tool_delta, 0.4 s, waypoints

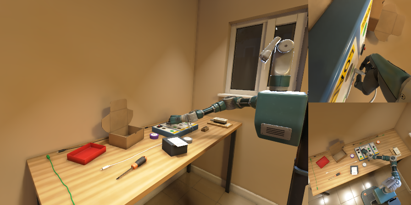R 151 390 1264, -28 44 85, -96 -3 -29, 7, tips 17 32 106, 18 63 108, 6 45 62, -10 43 56, -22 42 51. Base. Camera 453, 0 16 99, 100 -2 0

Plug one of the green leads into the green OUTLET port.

R461500448503507501506t500496501i500503500m500499510r500496507l500498507
